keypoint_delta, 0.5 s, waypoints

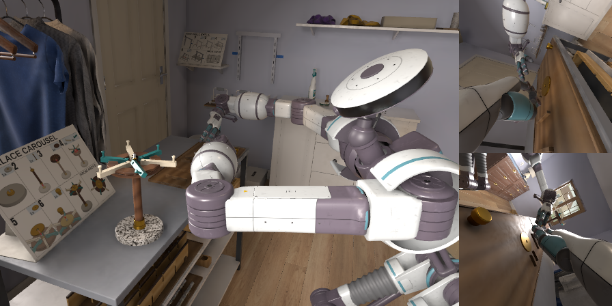R -110 589 1600, -51 83 -23, 0 -27 -96, 32, tips 77 126 91, 37 175 122, 6 183 133. L -123 588 1305, -63 73 25, -9 26 -96, 0, tips 45 -96 117, 40 -136 150, 7 -49 81. Base. Camera 1469, 1 37 93, 100 -4 0

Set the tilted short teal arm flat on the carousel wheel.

R500500499500492470500509532t467470529i503463527m501365453 L499501500t500500500i500500500m500500500 B500500500
